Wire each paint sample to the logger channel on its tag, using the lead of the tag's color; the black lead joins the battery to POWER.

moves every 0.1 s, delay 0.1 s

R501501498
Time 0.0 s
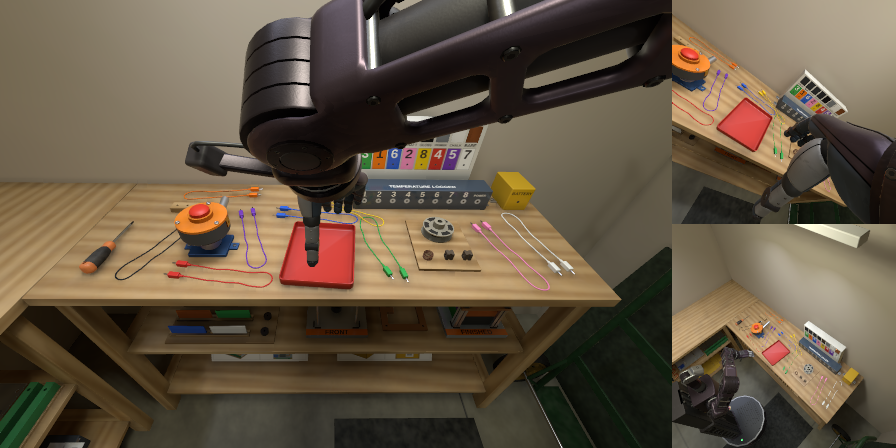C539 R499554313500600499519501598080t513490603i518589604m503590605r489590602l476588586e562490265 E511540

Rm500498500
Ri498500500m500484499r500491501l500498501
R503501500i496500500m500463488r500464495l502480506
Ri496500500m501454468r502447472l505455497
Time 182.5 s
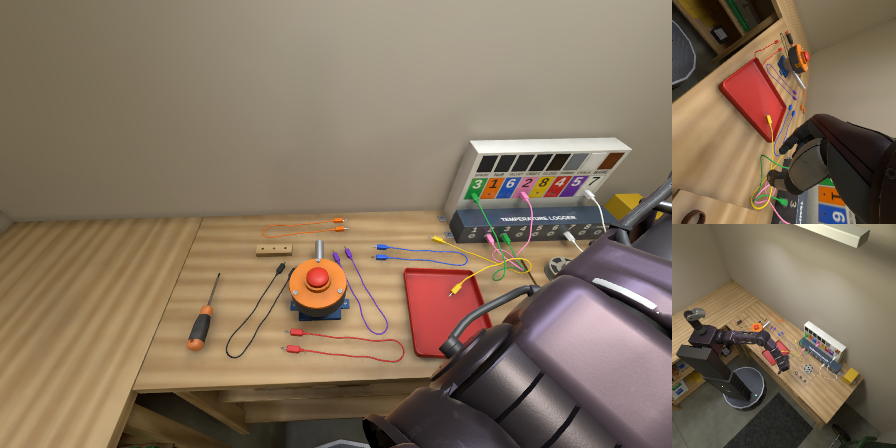C546 R618617321510591541403500524014t513521604i513558605m506537563r492534555l482533550e592527296 E463546

R498492500e501494499
R499483500e501486499
R499476500e501480499
R498473500e500477500
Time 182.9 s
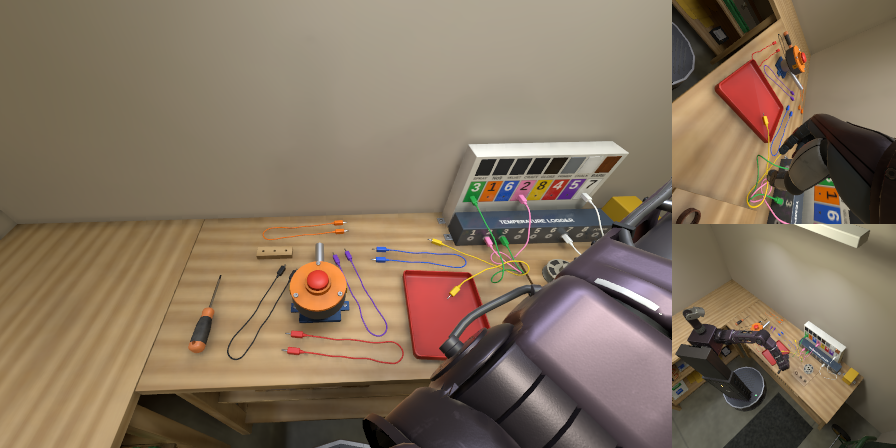C546 R618616321510591541403500524014t513521604i513558605m506537563r492534555l482533550e592527296 E463546

R498473500e500477500
R499476500e500480500
R499482500e501484501
R499480500e501482501
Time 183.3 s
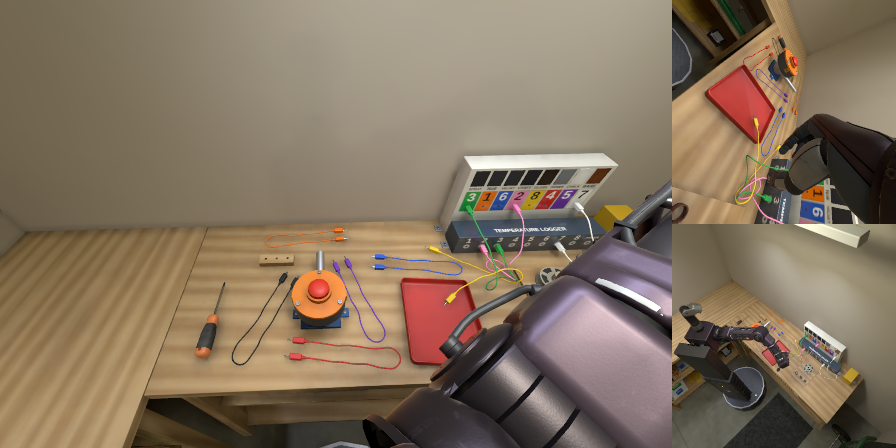C546 R618614321510591541403500524014t513521604i513558605m506537563r492534555l482533550e592526295 E463546

R498478500e501480501
R498480500e501482501
R498487499e502489501
hold
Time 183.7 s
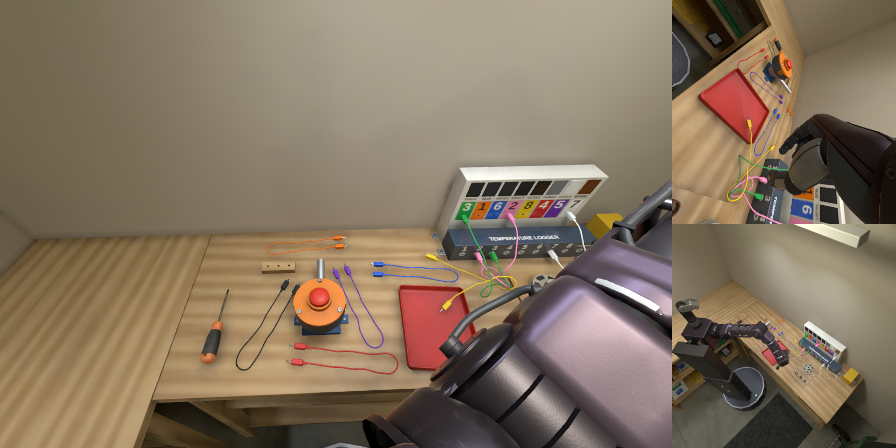C546 R618616321510591541403500524014t513521604i513558605m506537563r492534555l482533550e592526296 E463546

hold
hold
hold
R498499500
hold
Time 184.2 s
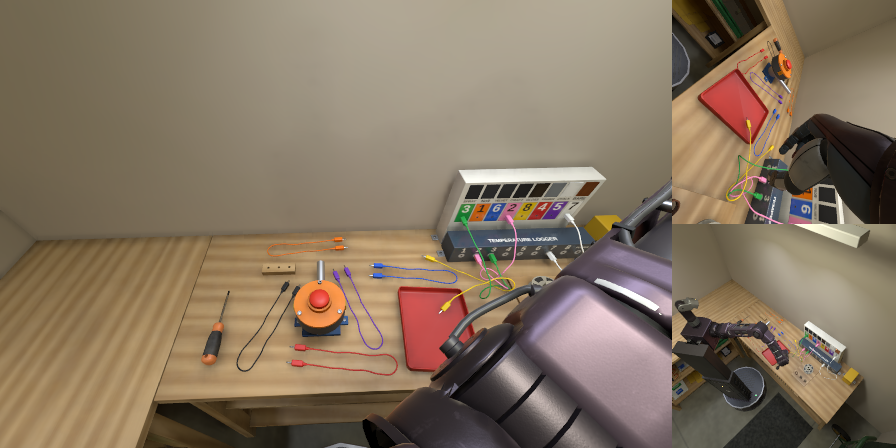C546 R618616321510591541403500524014t513521604i513558605m506537563r492534555l482533550e593526296 E463546

B497497502
B492492506
B485486510
B479479514
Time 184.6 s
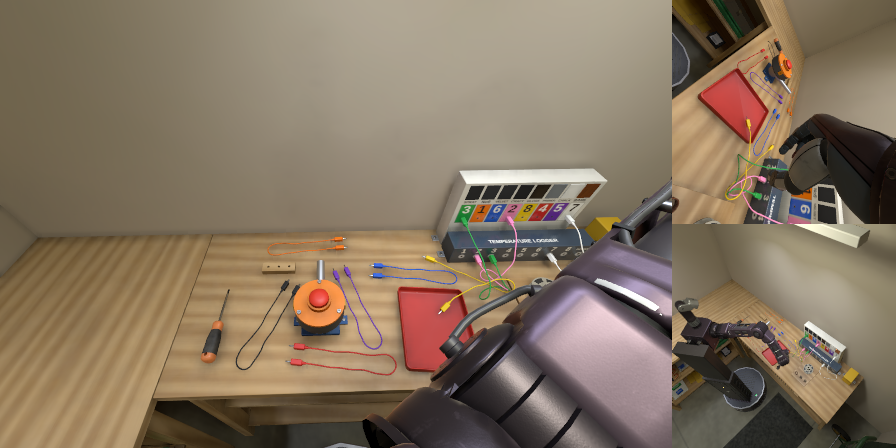C546 R619616321511591541403501524014t513521604i513558605m506537563r492534555l482533550e593526295 E463546

B473473519
B468469523
B464464525
B460460528
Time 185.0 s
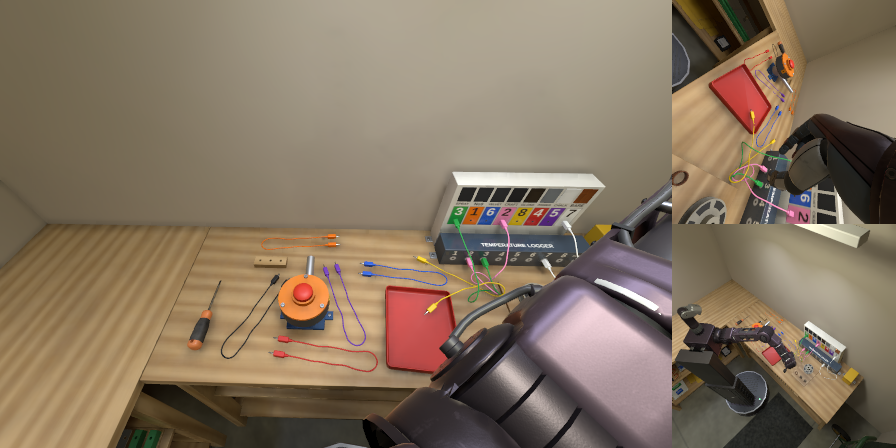C546 R618617321510591541403500524014t513521604i513558605m506537563r492534555l482533550e591527295 E463546

B456455532
B454453533
B452452533
B451451533
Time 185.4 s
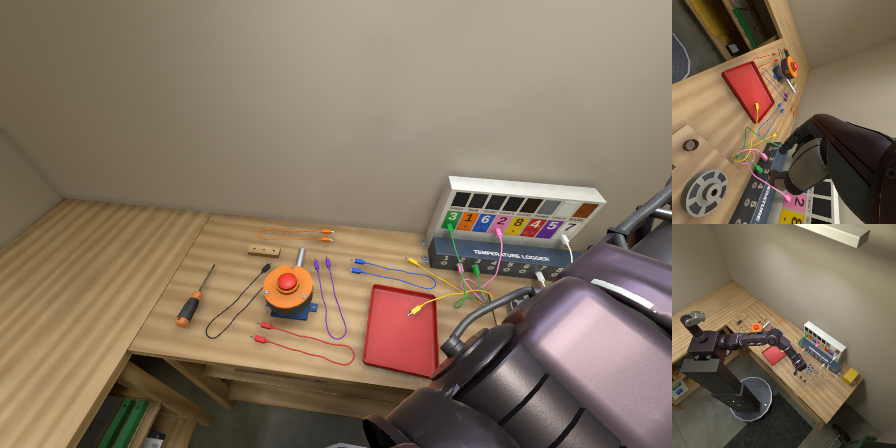C546 R623616320511591541403501524014t513521604i513558605m506537563r492534555l482533550e597530295 E463546

B453452534
B455454533
B456455533
B455455530
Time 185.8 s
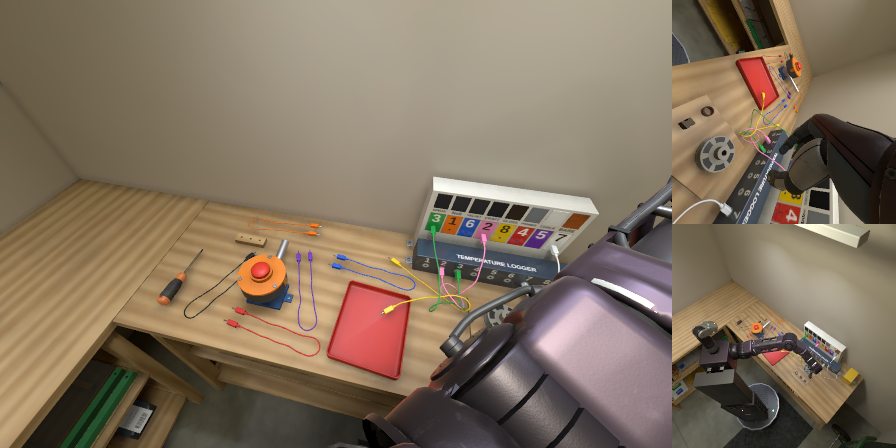C546 R621617318511591541403501524014t513521604i513558605m506537563r492534555l482533550e596529290 E463546

B457458526
B462463525
B468468523
R499502505 B474474520
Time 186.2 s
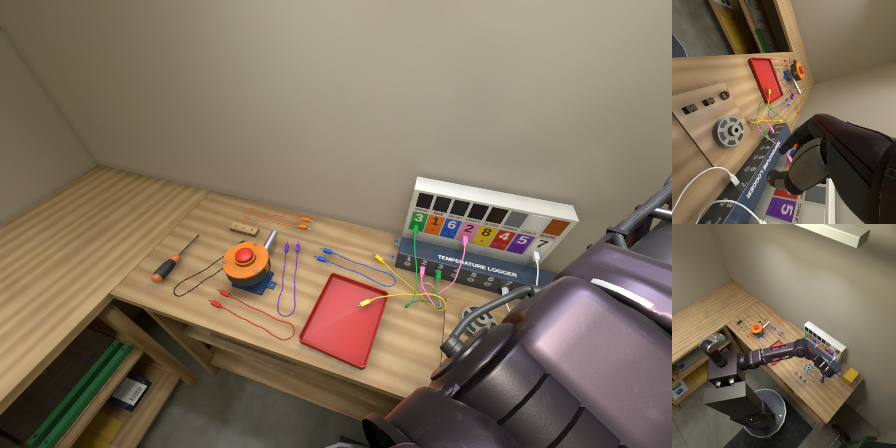C546 R621617321510591541403500524014t513521604i513558605m506537563r492534555l482533550e595531296 E463546

B480479516
B486485511
B491492507
hold
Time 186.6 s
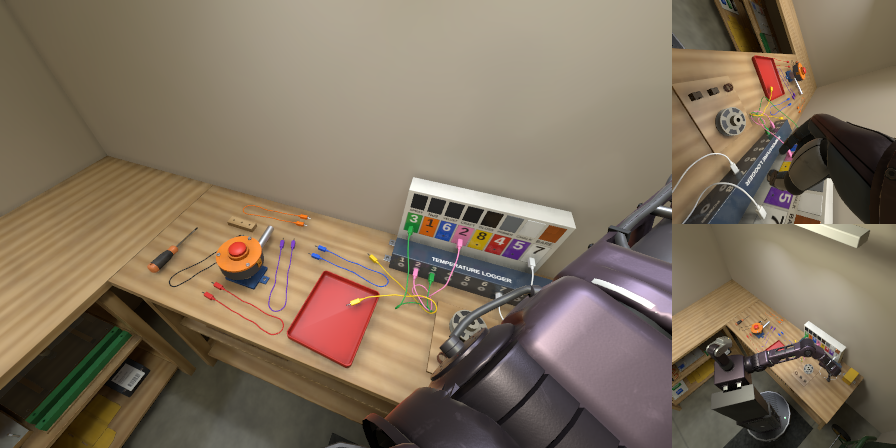C546 R621616320511590541403501524014t513521604i513558605m506537563r492534555l482533550e598530295 E463546

hold
hold
hold
hold
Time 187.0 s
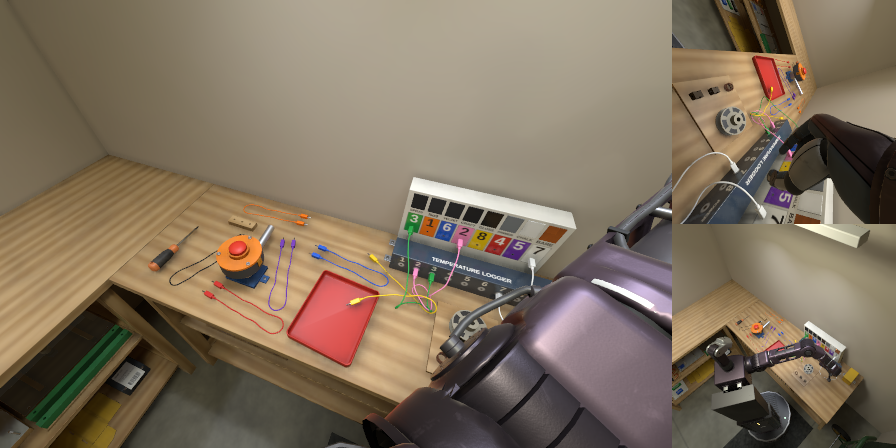C546 R622616320511591541403501524014t513521604i513558605m506537563r492534555l482533550e599530295 E463546

R503503500
R490502503
R476501507499501500500
R462502511498502501500
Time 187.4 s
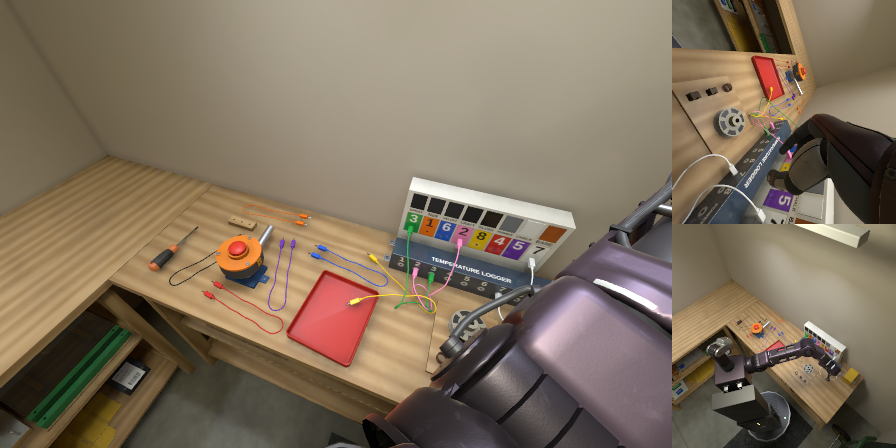C546 R618617321511591541403501524014t513521604i513558605m506537563r492534555l482533550e598529295 E463546

R455504513497503501500
R452509514497505501500
R453514514496506502500
R456520514494508503500
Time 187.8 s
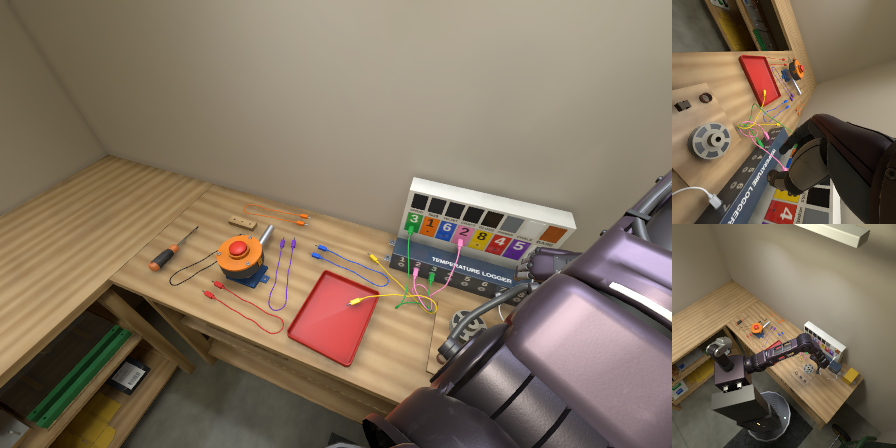C546 R599619327512592537404501530014t513521604i513558605m506537563r492534555l482533550e594520296 E463546

R459526513493509504500e500504503
R461532512492511504500
R463535512492512504500
R464536512492512505500
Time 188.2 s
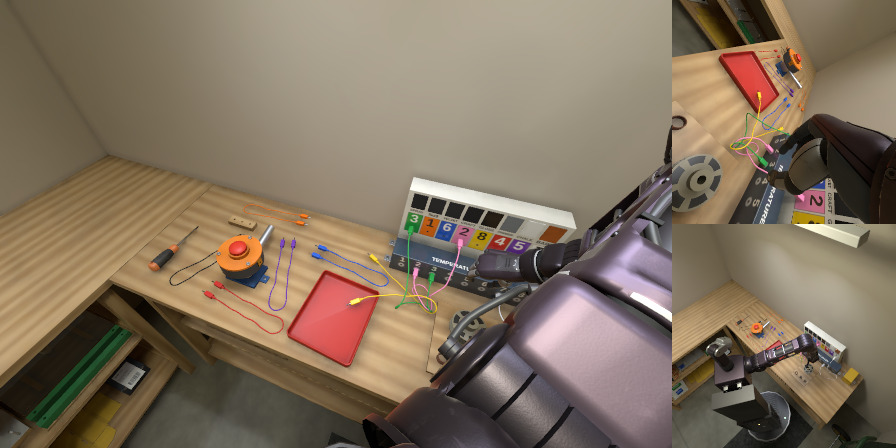C546 R581630332512596525410501543014t513521604i513558605m506537563r492534555l482533550e594523298 E463546

R465535513493512505500
R467535513493512505500
R468536513493512506500
R467535513492513507500
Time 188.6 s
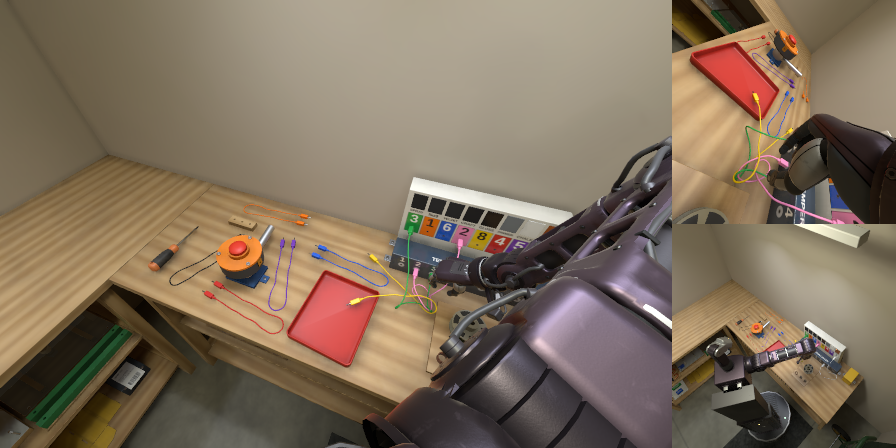C546 R565645336509599512418501558014t513521604i513558605m506537563r492534555l482533550e597537301 E463546

R468533513491515507500
R468529512490518509500
R470525511490520512500
R473520510491521513500
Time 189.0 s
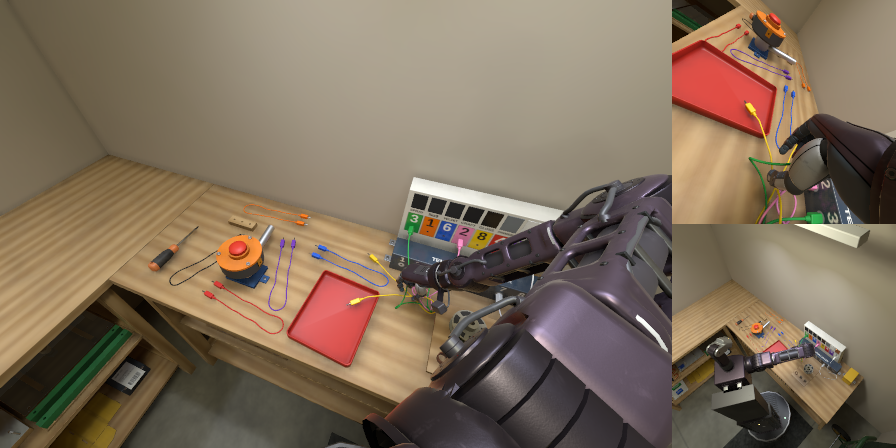C546 R548657341498600497433501574014t513521604i513558605m506537563r492534555l482533550e596555304 E463546

R474517508491521514500
R475515508493521515500
R475515507494521515500
R479513506496517513500
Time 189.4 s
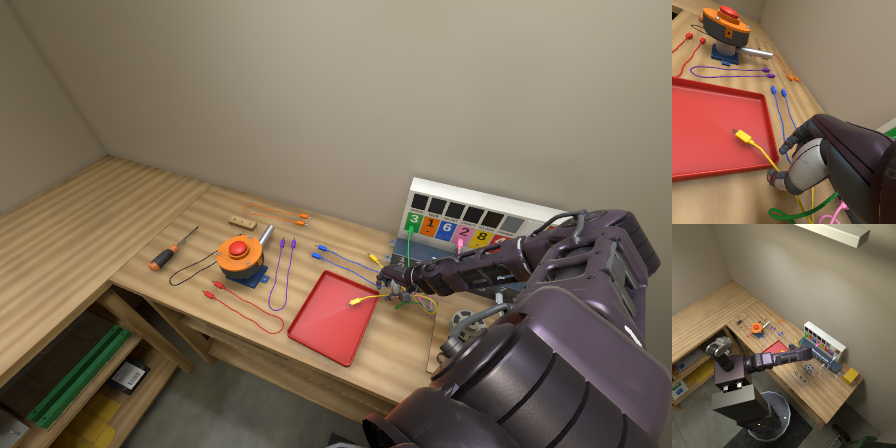C546 R534663345476596489458500591014t513521604i513558605m506537563r492534555l482533550e593569305 E463546

R484510504497513510500
R492507501499507506500
R499504500
R503502499500501501500
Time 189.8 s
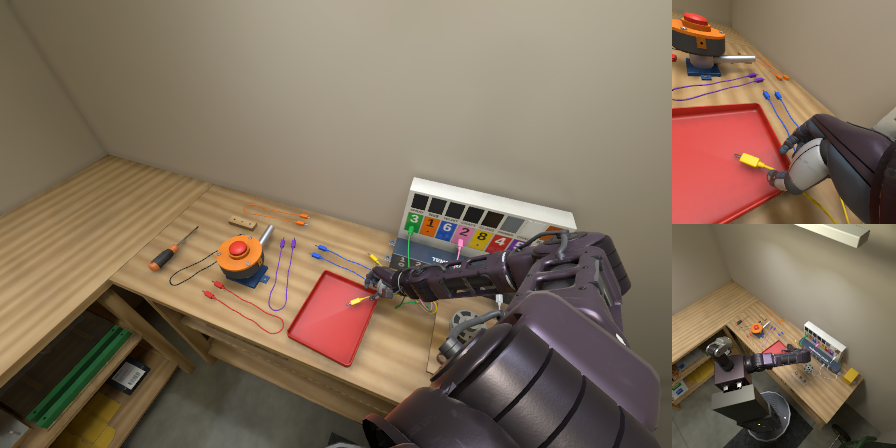C546 R527666347463592489473500596014t513521604i513558605m506537563r492534555l482533550e590577303 E463546

hold
hold
R503502498
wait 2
R498507497499497504500
R493513495498495508500
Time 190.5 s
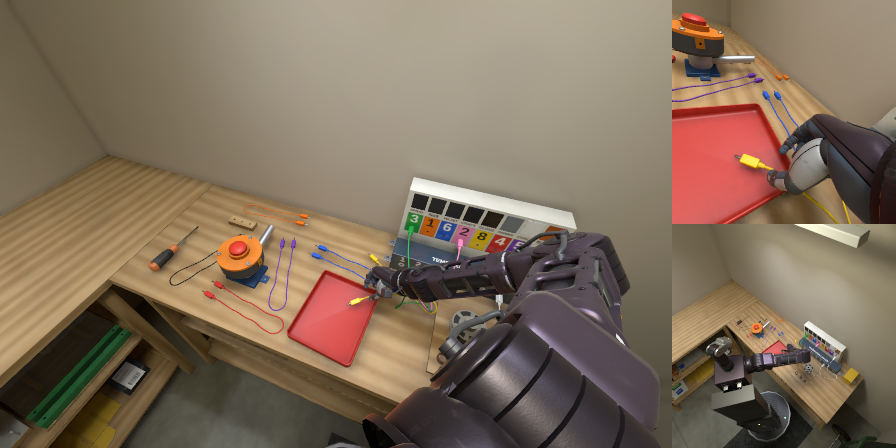C546 R527666347463592490473500596014t513521604i513558605m506537563r492534555l482533550e590578303 E463546

R491516494498496508500
R491515494499497506500
R492513495
R493511495
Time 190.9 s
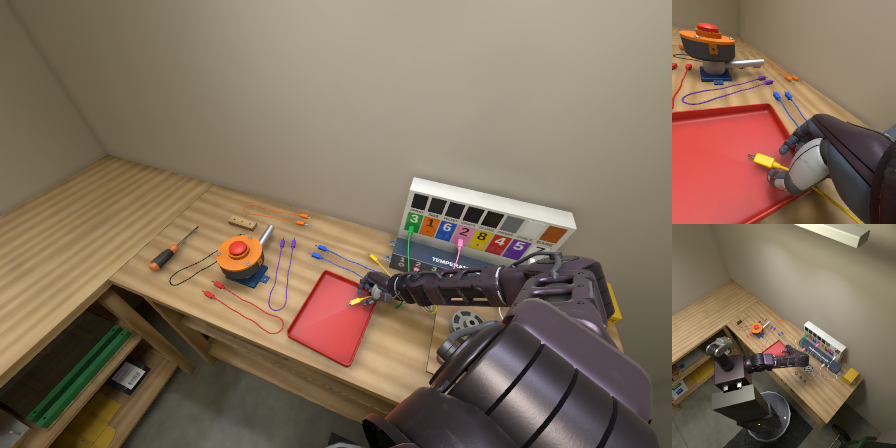C546 R522671345455588485468500595014t513521604i513558605m506537563r492534555l482533550e588587299 E463546

R497507497
hold
hold
R503502499
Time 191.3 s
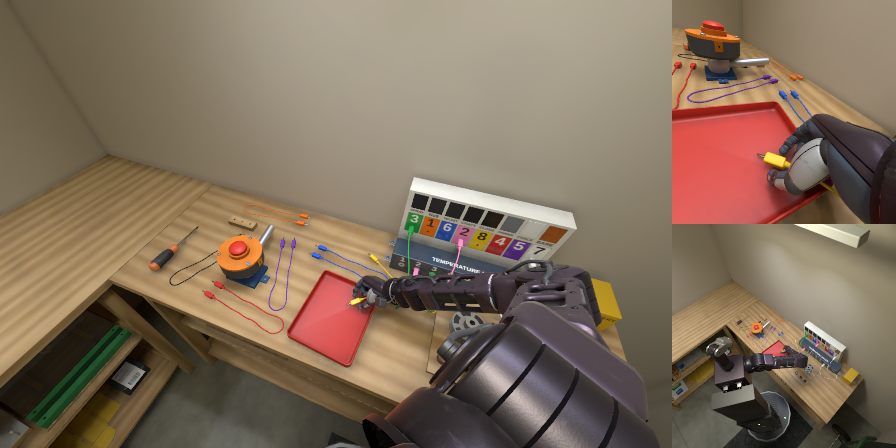C546 R519673344455588485467499594014t513521604i513558605m506537563r492534555l482533550e587590299 E463546

hold
Rt500503500i500496500
hold
Ri500496500
Rt500503500i500496500
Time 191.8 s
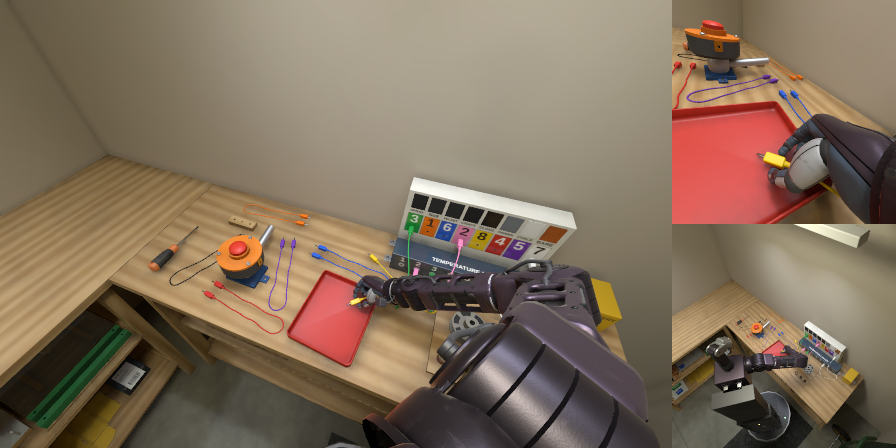C546 R519673344455588485467500594010t513523604i513555605m506537563r492534555l482533550e587590299 E463546

Ri500496500
Ri500495500
Rt500503500i501495500
Ri501495500
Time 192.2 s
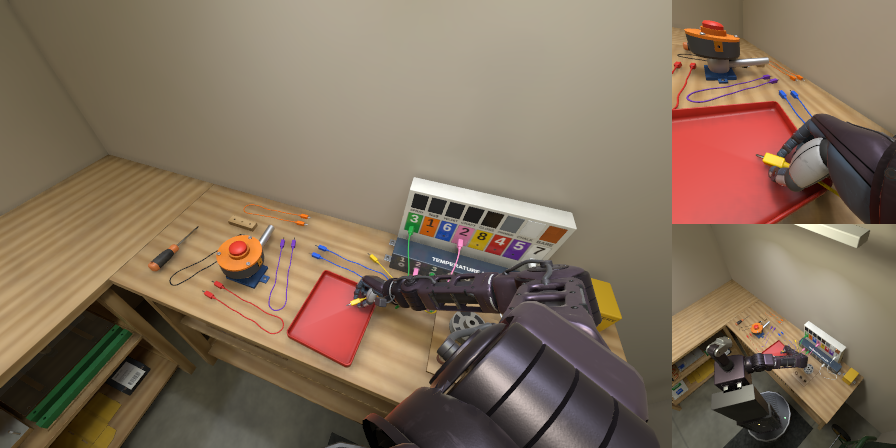C546 R519673344455588485467500594006t513525604i513551606m506537563r492534555l482533550e587590299 E463546

Rt500501500i501497499
Rt500505499i501492497m500500498r500500499l501500499
Rt501510497i502488495m500500497r500500497l501500498
Rt501511497
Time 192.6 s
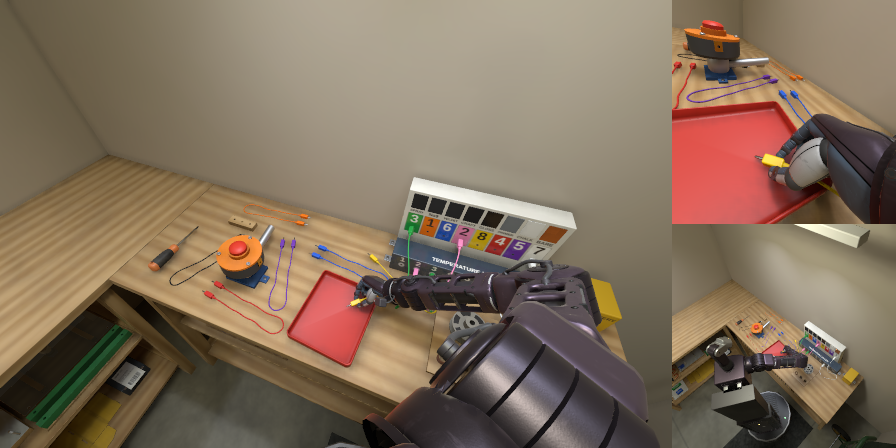C546 R519673344455588485467500594004t513526604i514548605m506537561r492534555l482533550e587590299 E463546

Rt501513496i502489496m500500497l500500498
Ri501489496r500500498l500500498
Rm500500497r500500498
Rt501511497r500500498l500500498
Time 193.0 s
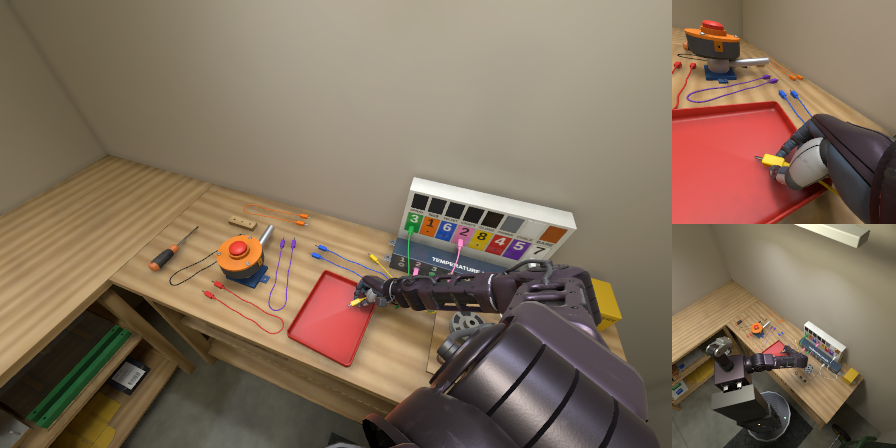C546 R519673344455588485467500594003t513527604i513548605m506537558r492534552l482533547e587590299 E463546

hold
Rm500500498r500500498l500501498
hold
R503503498
R505504498m500500498r500501498l500501498
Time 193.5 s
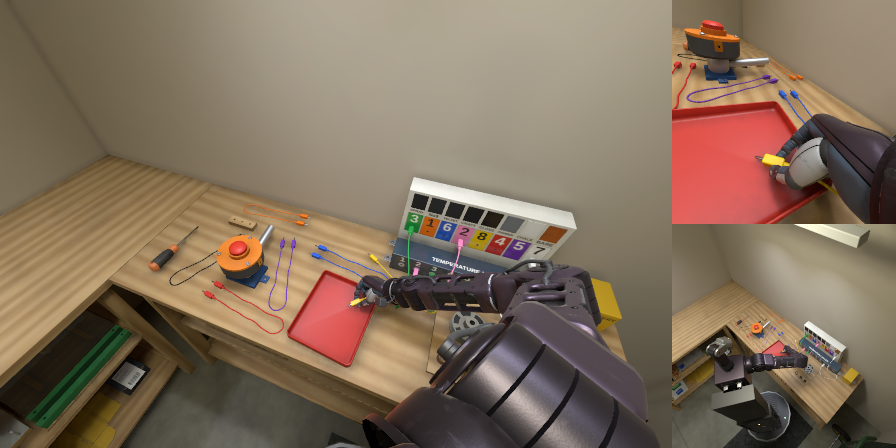C546 R519673344455588485467500594003t513527604i513548605m506537555r492533549l482534544e587590299 E463546

R506504498
hold
hold
R502500499m500501499r500501500
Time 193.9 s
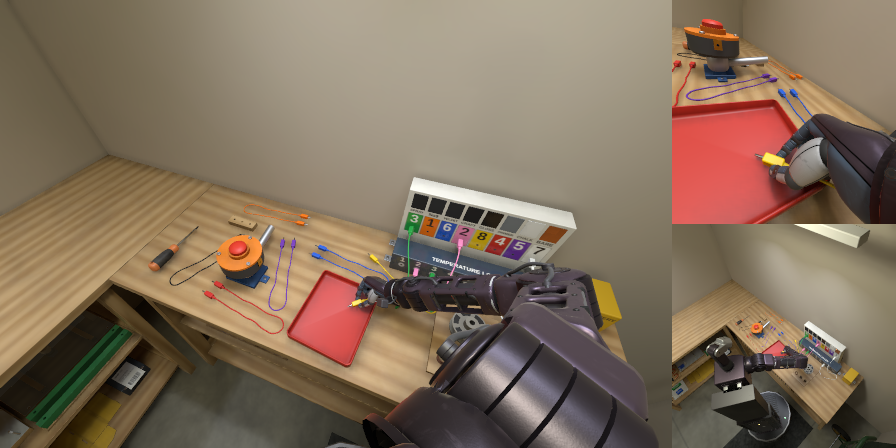C546 R520674344455588485467500594003t513527604i513548605m506537554r492534547l482535543e587590298 E463546

R502489498t502516494i503483493
R504476498t502518493i503482492
R508466495499503499500i503481492r499501499
R512464490497507497500i502481492
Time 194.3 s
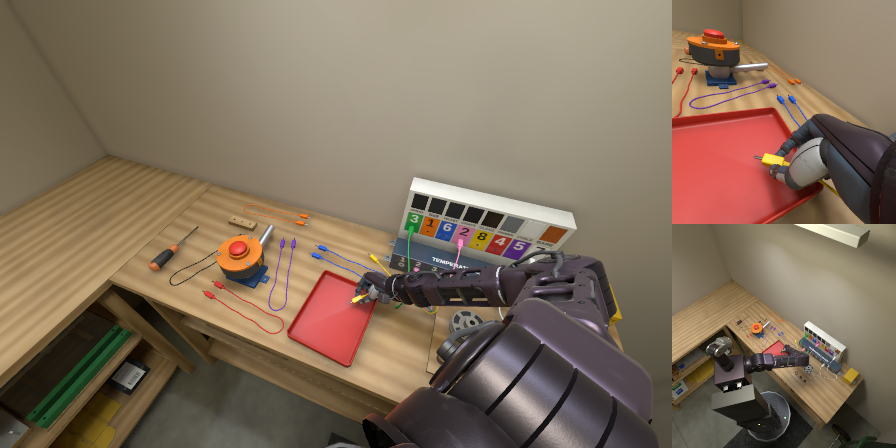C546 R521667344455588485468500595002t513528604i517548606m506538553r492535547l482535543e589585299 E463546

R518472485496513494500t503517494i499480491
R523483481495517492500
R525490479493518491500t505517494
R526492479492518492500
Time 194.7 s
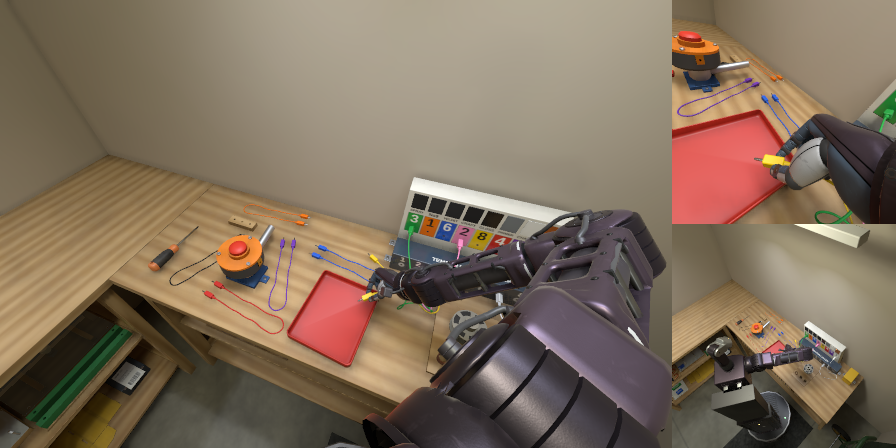C546 R527656338461591488487508599002t513528604i514548606m506538553r491536547l482535543e593568304 E463546

R526492479492518492500
R526492480492518492500
R526492479491518493500
R526492479490519494500
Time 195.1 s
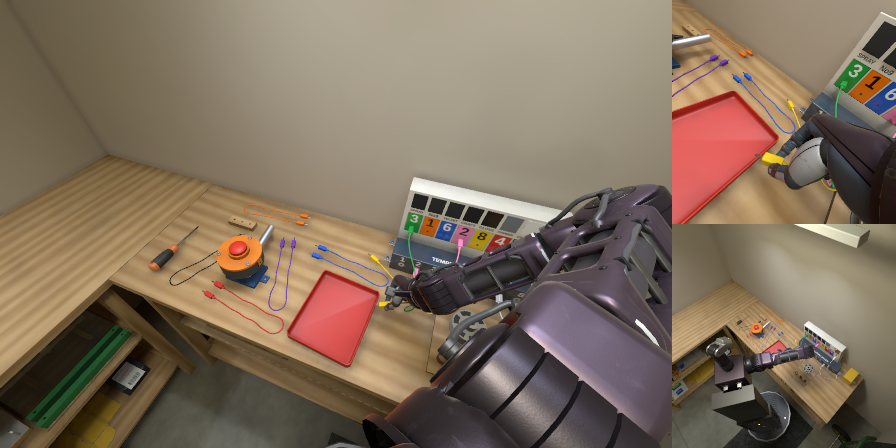C546 R537652330468594486515519597002t515528604i514548606m506538553r491536547l482535543e595559304 E463546

R526492480489518495500
R527492480489518496500t500518493i503481491
R528492479489518496500
R527492479489518497500e501483497
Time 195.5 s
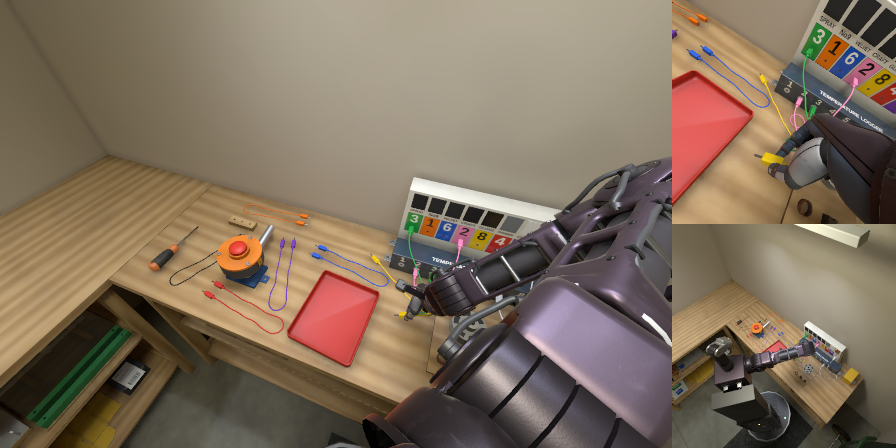C546 R548648321470593480542532585002t515528604i515548606m506538553r491536547l482535543e596549304 E463546

R524493482489515498500e502486495
R520494486491512499500e502486496
R513498492495507500500
R506501497t505517494
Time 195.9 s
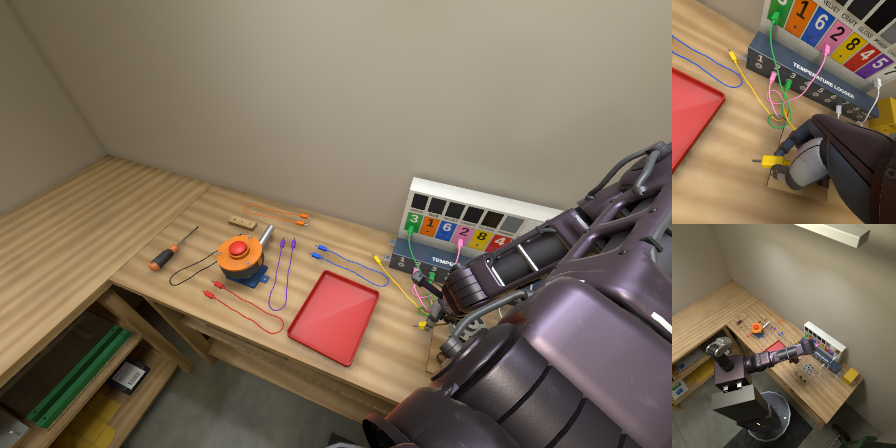C546 R556644314468591473559541570002t512528604i517548606m506538553r491536547l482535543e596541302 E463546

R502502499
hold
hold
hold
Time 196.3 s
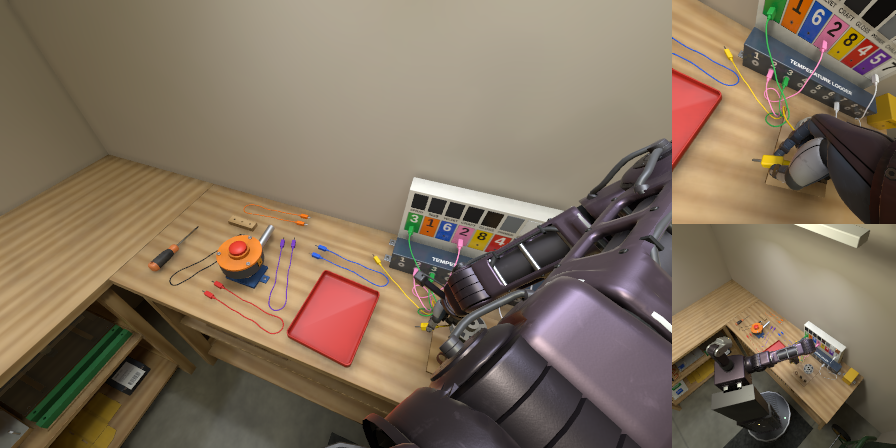C546 R556644314468591473559542569002t513528604i517548606m506538553r491536547l482535543e596540302 E463546

R512495509500502501500t505518493
R522489520500505502500
R532485530501508504500
R537485534501512505500
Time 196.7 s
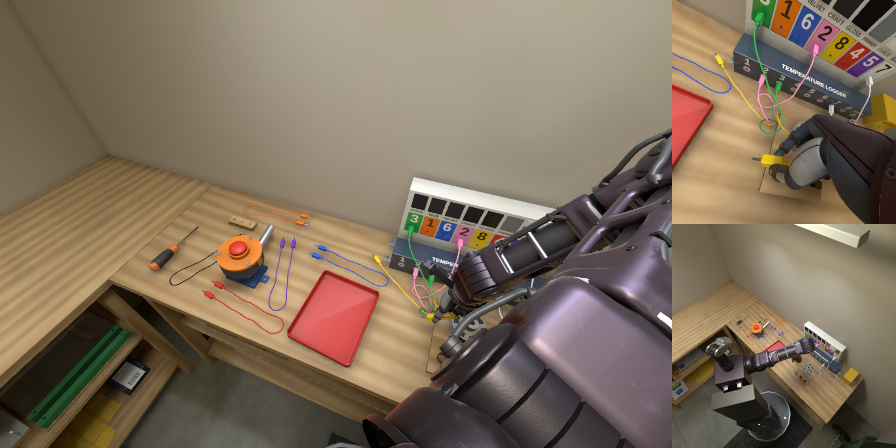C546 R561641319465590474561543566002t514528604i517548606m506538553r491536547l482535543e596536301 E463546

R540488536501517507500
R537493535502521509500
R531497530503520509500
R524500521502518507500
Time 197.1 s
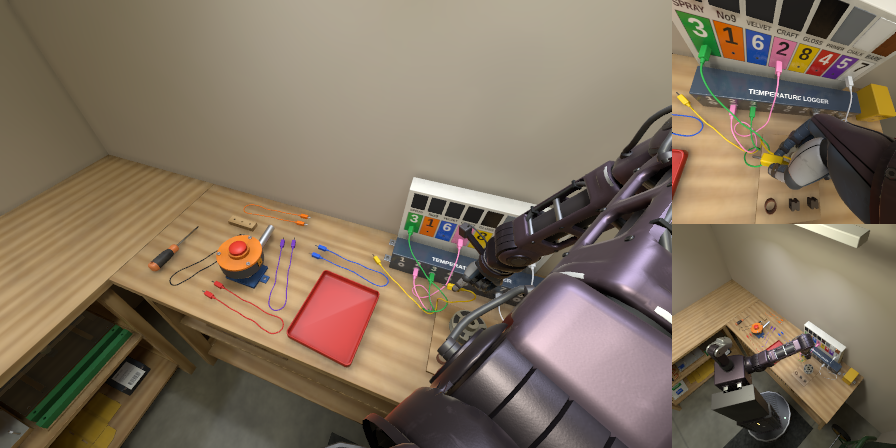C546 R576636334450586487571549551002t515528604i517548606m506538553r491536547l482535543e593527301 E463546

R523501518502517506500e490499511
R525501519504520506500e503505499
R526502520505523508500e515510487
R525503518505525509500
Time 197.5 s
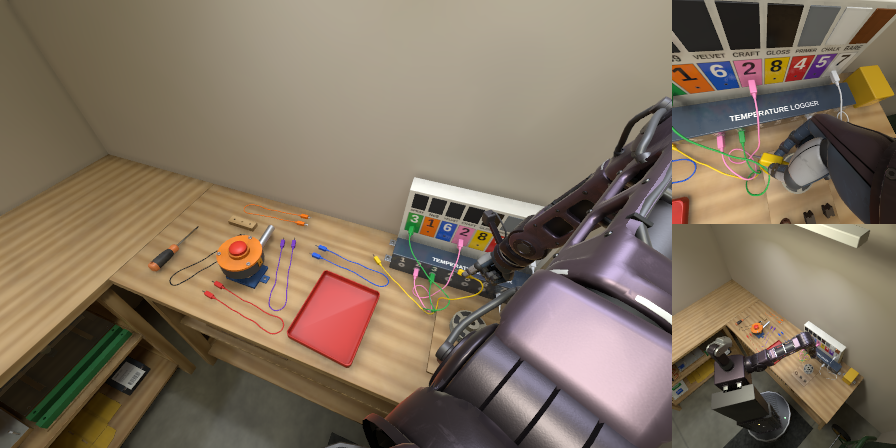C546 R584636342442581505578553533002t515528604i517548606m506538553r491536547l482535543e592528304 E463546

R524504516506526509500t504518493
R522504514507527508500
R519504512507527508500
R518504510507526508500
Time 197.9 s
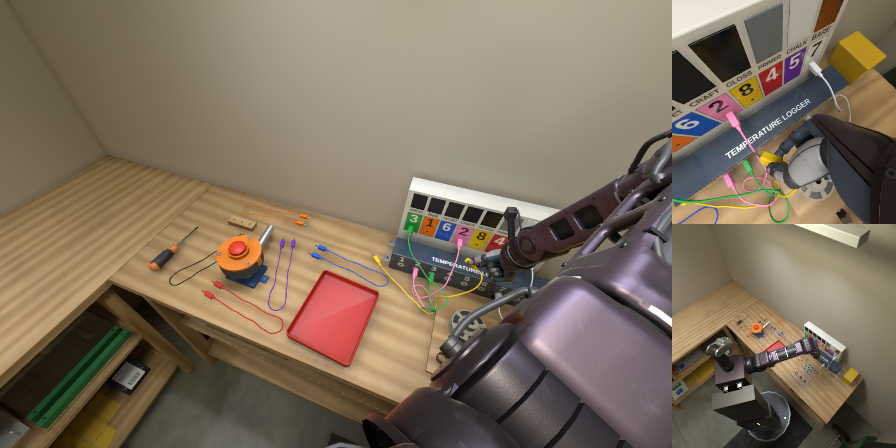C546 R590638349440572534579561508002t518528604i516548606m506538553r491536547l482535543e596534300 E463546

R518504510507526507500
R517505510508526507500
R515506510508526506500
R515508512507524505500t500518493
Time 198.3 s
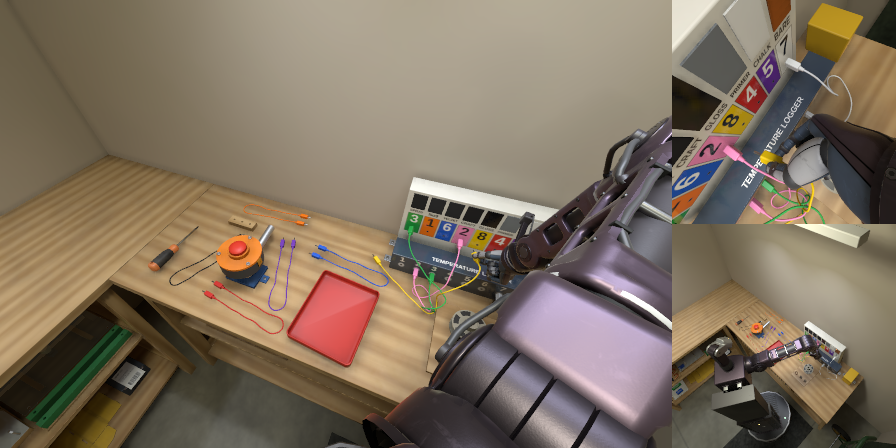C546 R595640354451561562571570487002t519528604i516548606m506538553r491536547l482535543e593536305 E463546

R515511514506520504500
R513514515504513502500
R511514513e492511510
R509510508e492506509
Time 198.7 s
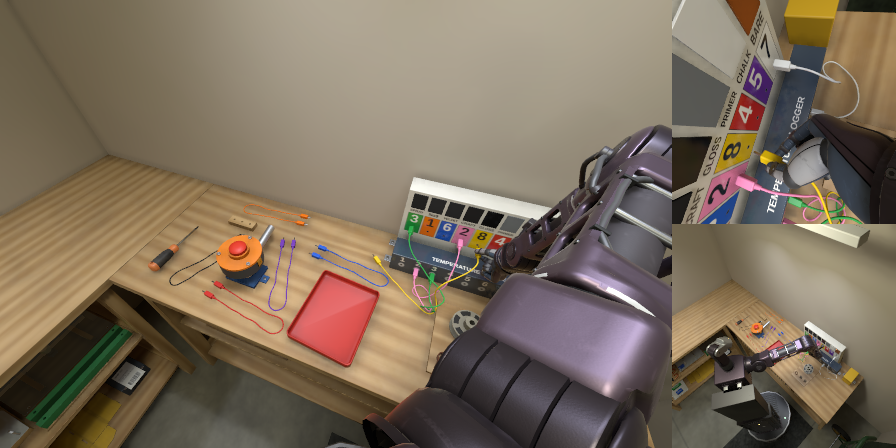C546 R599644361466555576563574476002t518528604i516548606m506538553r491536547l482535543e592543308 E463546

R506504503e492499508
Rt499518493e492493507
hold
R504499500
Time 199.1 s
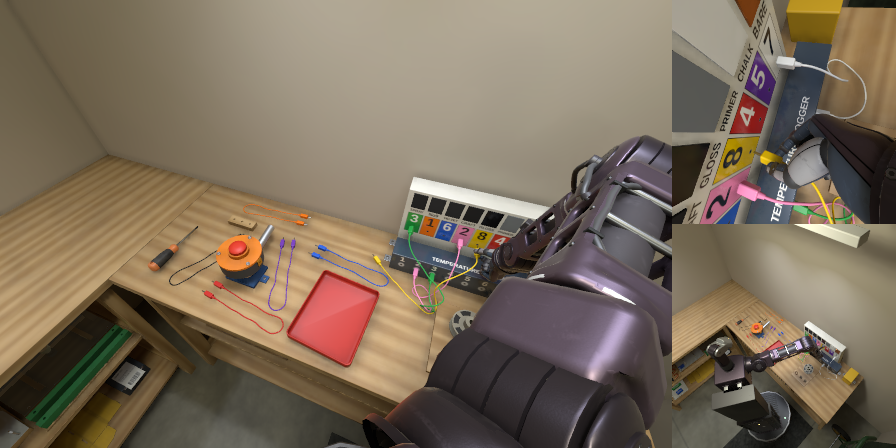C546 R600646362466555576563574476002t518528604i516548606m506538553r491536547l482535543e591546309 E463546

hold
hold
R505501500503499500500
R506502500506497499500
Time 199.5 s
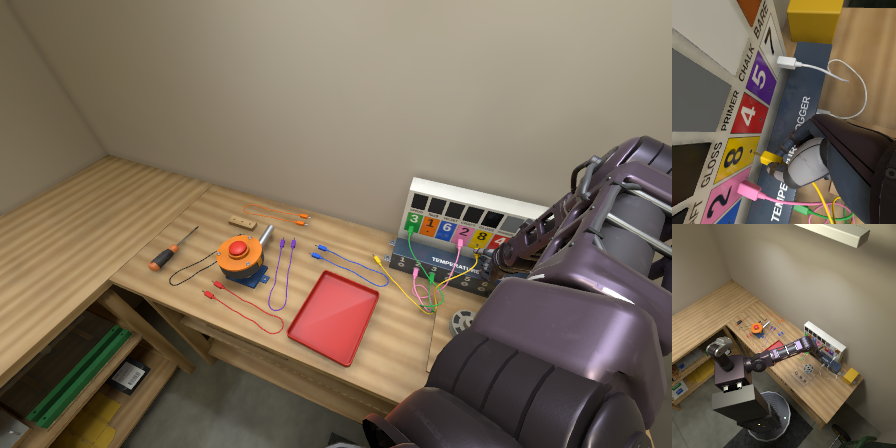C546 R600646363466555576563574476002t517528604i516548606m506538553r491536547l482535543e591546309 E463546

R506502500
R506500501502499499500
R505500502
R505499503
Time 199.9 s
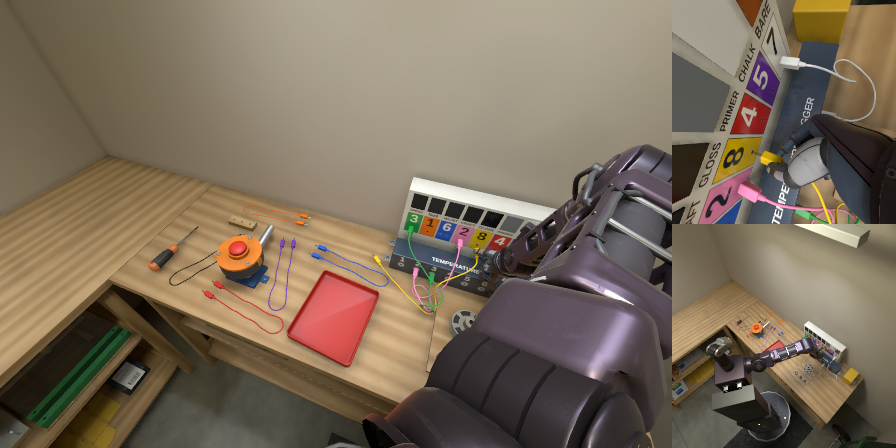C546 R600647363465551578565574481002t517528604i516548606m506538553r491536547l482535543e592548308 E463546

R505500502
R505499502
hold
hold
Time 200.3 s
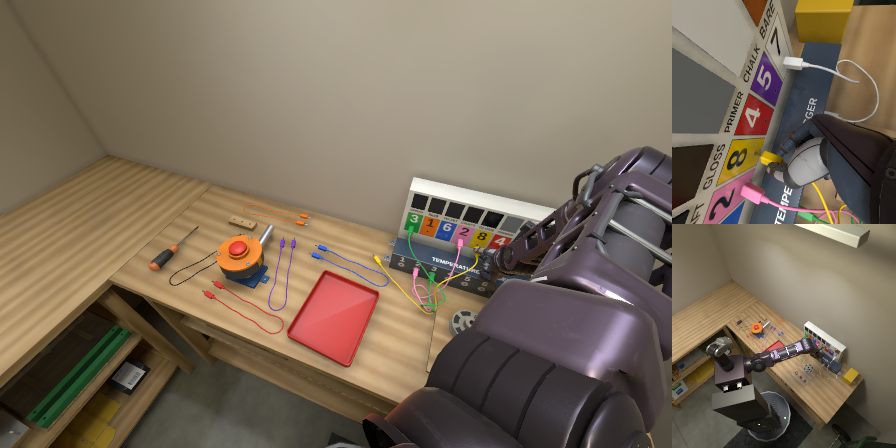C546 R601647364465551578565573481002t517528604i516548606m506538553r491536547l482535543e592549308 E463546

Rt499518493
hold
hold
hold
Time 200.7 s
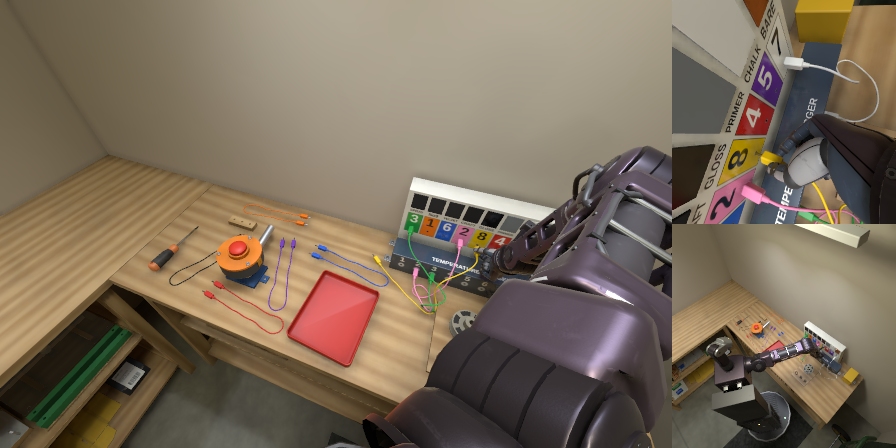C546 R601647364465551578565573481002t517528604i516548606m506538553r491536547l482535543e592549308 E463546

hold
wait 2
R505499506t500526488i503472485
R506498511t501532483i504467479
R506498511t502533482
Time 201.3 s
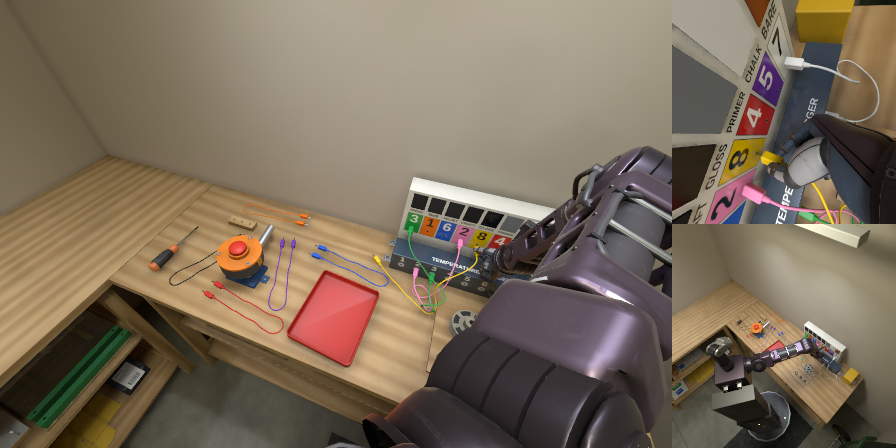C546 R601647365465551578565573481002t517528604i515548606m506538553r491536547l482535543e592549308 E463546

R505498510i508467479
Rt503532483i508466479
hold
hold
